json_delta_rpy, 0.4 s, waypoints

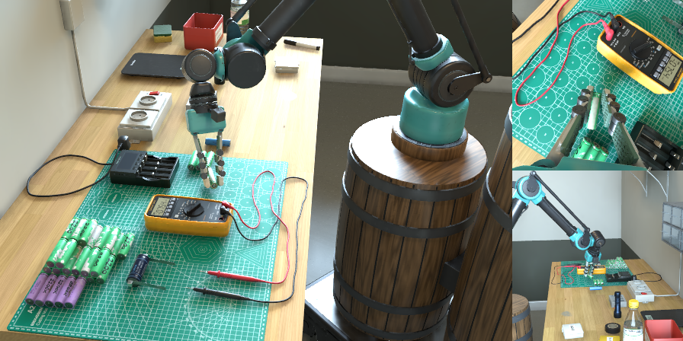R 352 574 39, -44 18 -88, 38 92 0, 17. Camera -574 1185 813, 65 -52 -56, -62 -79 1

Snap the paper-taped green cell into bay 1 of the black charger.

{"arm": {"position": {"x": 24.9, "y": 23.3, "z": 53.9}, "rotation": {"roll": -4.7, "pitch": -6.4, "yaw": -20.2}, "grip": 0.00}}
